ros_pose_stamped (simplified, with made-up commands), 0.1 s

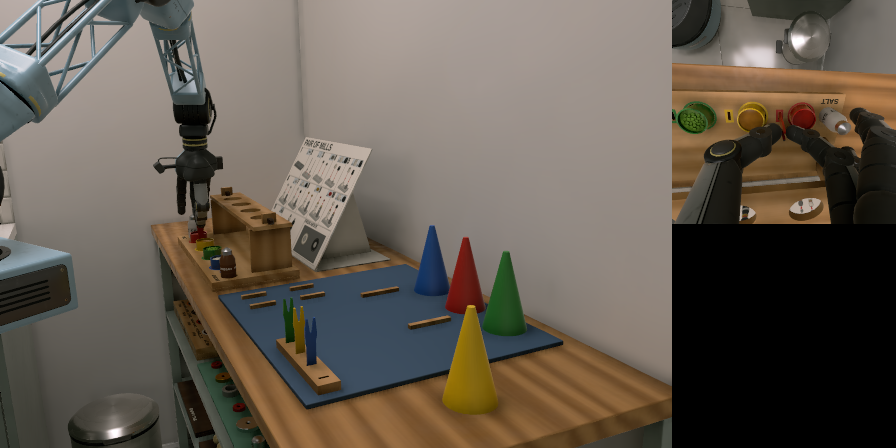R 762 312 94, 5 10 -99, 51 85 12, 4, tips 0 -15 175, 30 94 176, 0 12 177, -30 94 176. Base. Camera -261 -901 411, 78 59 -22, 60 -80 -4
pose: {position: {x: 0.7618, y: 0.3115, z: 0.0937}, orientation: {x: 0.268, y: 0.962, z: 0.057, w: 0.012}}
gripper: {position: 0.0040}
thumb: {thumb_x: 0.0000, thumb_y: -0.0151, thumb_z: 0.1755}
index: {index_x: 0.0303, index_y: 0.0945, index_z: 0.1761}
middle: {middle_x: 0.0000, middle_y: 0.0122, middle_z: 0.1773}
ring: {ring_x: -0.0303, ring_y: 0.0945, ring_z: 0.1762}
base: {forward: 0.0000, left: 0.0000, turn_left: 0.000}

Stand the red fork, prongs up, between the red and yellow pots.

pose: {position: {x: 0.7619, y: 0.3116, z: 0.0938}, orientation: {x: 0.268, y: 0.962, z: 0.057, w: 0.012}}
gripper: {position: 0.0094}
thumb: {thumb_x: 0.0000, thumb_y: -0.0173, thumb_z: 0.1755}
index: {index_x: 0.0303, index_y: 0.1030, index_z: 0.1716}
middle: {middle_x: 0.0000, middle_y: 0.0154, middle_z: 0.1775}
ring: {ring_x: -0.0303, ring_y: 0.1030, ring_z: 0.1717}
